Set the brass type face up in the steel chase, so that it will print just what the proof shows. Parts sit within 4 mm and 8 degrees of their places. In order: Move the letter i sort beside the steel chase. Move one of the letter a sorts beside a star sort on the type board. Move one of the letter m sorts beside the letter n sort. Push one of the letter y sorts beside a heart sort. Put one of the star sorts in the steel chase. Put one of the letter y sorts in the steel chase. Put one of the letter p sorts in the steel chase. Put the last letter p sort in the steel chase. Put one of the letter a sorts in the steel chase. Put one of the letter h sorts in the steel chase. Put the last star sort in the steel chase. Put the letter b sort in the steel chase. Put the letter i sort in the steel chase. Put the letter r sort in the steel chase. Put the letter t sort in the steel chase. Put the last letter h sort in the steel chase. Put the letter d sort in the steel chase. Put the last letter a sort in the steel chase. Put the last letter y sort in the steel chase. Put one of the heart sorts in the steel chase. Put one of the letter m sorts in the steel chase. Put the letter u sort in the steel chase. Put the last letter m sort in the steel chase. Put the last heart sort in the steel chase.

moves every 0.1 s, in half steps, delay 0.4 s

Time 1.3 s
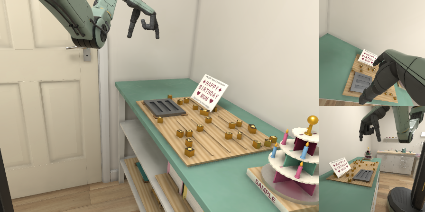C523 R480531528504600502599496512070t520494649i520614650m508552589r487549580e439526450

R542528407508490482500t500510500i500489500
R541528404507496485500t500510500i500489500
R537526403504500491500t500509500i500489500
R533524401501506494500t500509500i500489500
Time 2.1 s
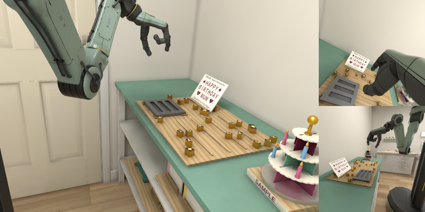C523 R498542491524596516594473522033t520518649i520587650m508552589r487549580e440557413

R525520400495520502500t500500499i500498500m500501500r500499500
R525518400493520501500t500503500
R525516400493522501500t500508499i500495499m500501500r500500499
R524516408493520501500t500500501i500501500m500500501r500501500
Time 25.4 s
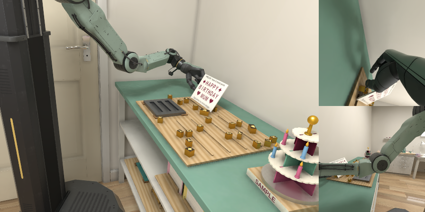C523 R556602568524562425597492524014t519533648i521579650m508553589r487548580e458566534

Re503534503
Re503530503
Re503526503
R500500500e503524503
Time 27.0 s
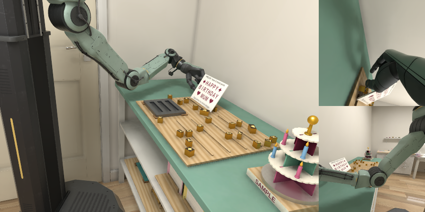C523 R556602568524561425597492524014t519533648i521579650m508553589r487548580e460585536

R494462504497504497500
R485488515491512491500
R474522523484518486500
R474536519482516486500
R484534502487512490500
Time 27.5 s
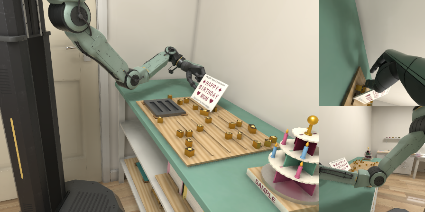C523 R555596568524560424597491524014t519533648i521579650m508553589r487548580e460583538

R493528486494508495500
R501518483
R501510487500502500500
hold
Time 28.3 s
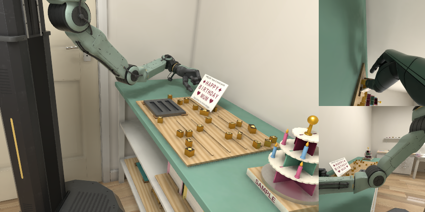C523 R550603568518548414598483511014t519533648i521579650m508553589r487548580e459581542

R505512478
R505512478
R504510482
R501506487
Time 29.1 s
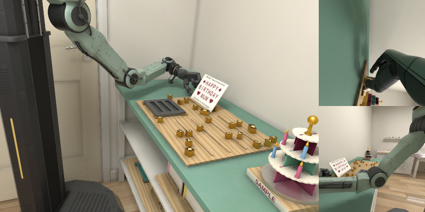C523 R551606563518548414598483511014t519533648i521579650m508553589r487548580e458584538

R501504492
R502502496
R503500497
R503500497
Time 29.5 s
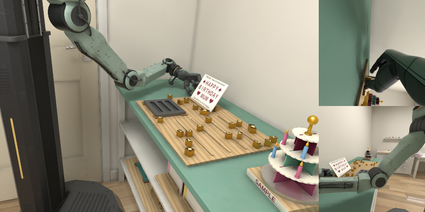C523 R552607561518548414598483511014t519533648i521579650m508553589r487548580e458586537

R506500496
R510500493
R511500490
R514500489
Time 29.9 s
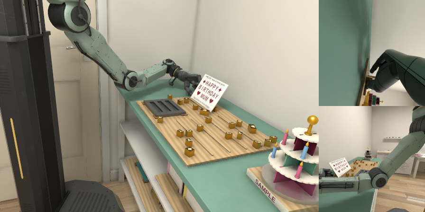C523 R552608560518548414598483511014t519533648i521579650m508553589r487548580e458586536

R514500489
R514500489
R512500492
R509498495
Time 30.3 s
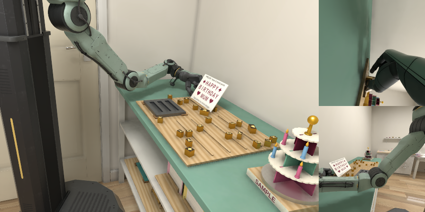C523 R555608558518548414598483511014t519533648i521579650m508553589r487548580e459586535

hold
R501500498
R499500502
R498498504
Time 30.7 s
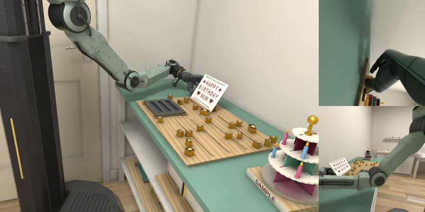C523 R557608556518548414598483511014t519533648i521579650m508553589r487548580e461586535

R497496507
R496496509
R498494510
R498494510
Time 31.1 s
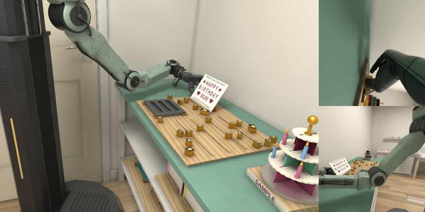C523 R558607556518548414598483511014t519533648i521579650m508553589r487548580e461585535

R498490514
R497486521
R496484529
R493486530
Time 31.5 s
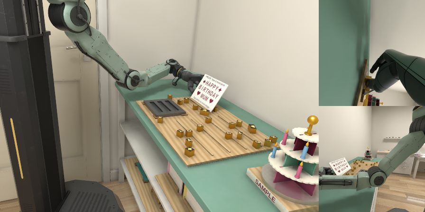C523 R557606558518548414598483511014t519533648i521579650m508553589r487548580e461584536

R495488522
R498492510
hold
hold
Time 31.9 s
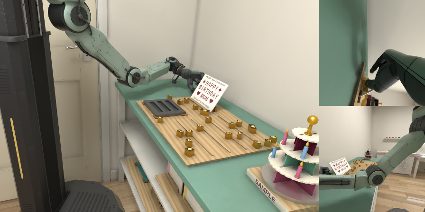C523 R556604563518548414598483511014t519533648i521579650m508553589r487548580e461580541

hold
R503494499502504501500t500499500
R506488496505510504500
R510482493510516507500
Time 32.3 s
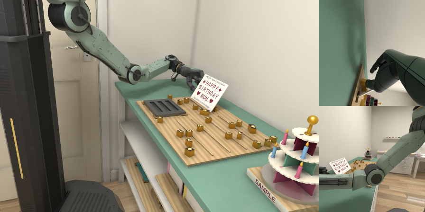C523 R556602565518548414598483511014t519533648i521579650m508553589r487548580e462579542

R515482487513520510500
R515482487513520510500
R511486490512518508500
R507490494509514504500
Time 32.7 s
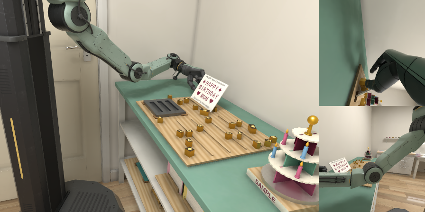C523 R557600565511552415599485504015t519532648i521579650m508553589r487548580e465575544

R503494497505508502500
R501496498
hold
R501500498
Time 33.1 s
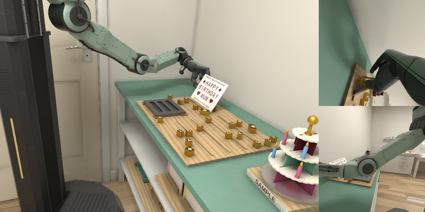C523 R559598563497559419599491489015t519532648i521579650m508553589r487548580e472565546

hold
hold
hold
R500494500
R500486500
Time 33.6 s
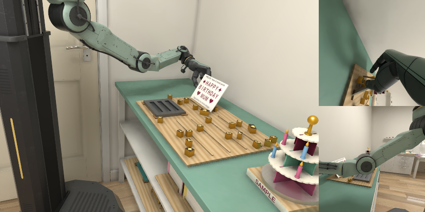C523 R559597562495560420599492488015t519532648i521579650m508553589r487548580e473565546

R499478502
R500474504
R502478521500502504500
R503486532500504509500
R508508517502502510500
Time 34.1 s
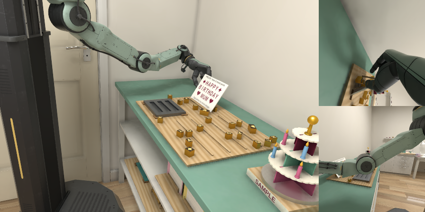C523 R559594563495560420599492488015t519532648i521579650m508553589r487548580e473564546

R512532488508504512500
R513538466513512515500
R509530460518518513500
R500524467516518509500
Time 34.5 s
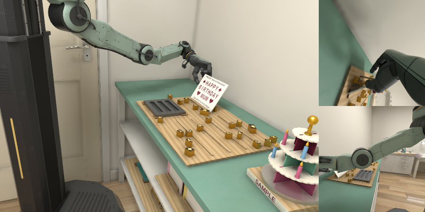C523 R559592567491560420599497487015t519532648i521579650m508553589r487548580e476553550

R492522479508512506500
R492516488504506502500
R497510492
hold
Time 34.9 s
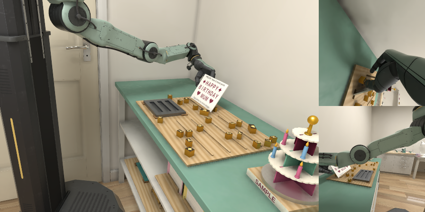C523 R561599560478566428597507477015t519532648i521580650m508553589r487548580e481552547

R499500497
hold
hold
hold
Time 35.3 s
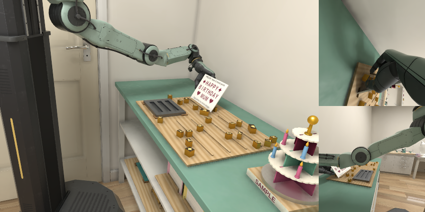C523 R559603558474567431596510473015t519532648i521580650m508553589r487548580e482554544

R497504492
R494510484498502499500
R492516479
R493516481t500501500i500499500
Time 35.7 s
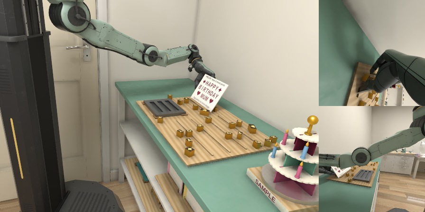C523 R559603558474567431596510473015t519532648i521580650m508553589r487548580e481555544

R495512487t500504500i500496500
R499506493
R498502499t500504500i500495500
Rt500504500i501495500
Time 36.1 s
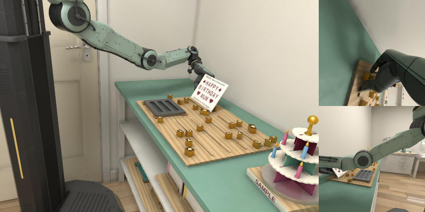C523 R558605554474567430596509472015t519532648i521579650m508553589r487548580e480562541

R500500500t500501500i500501500
Rt500503499i500497499r500500499
Rt501506498i501493498m500500497r500500497
R501500498t501509497i501490497m500500496r500500496
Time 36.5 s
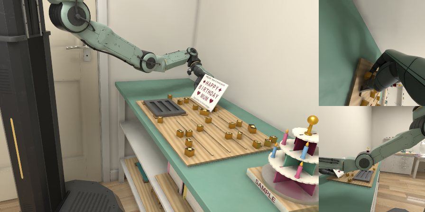C523 R557606553474567430596509472009t519536649i521575650m508553589r487548580e479563541

Rt501509498
R500496500t501509498m500500496r500500496
R501492503m500500496
R504486511t501510498i501492498r500500497
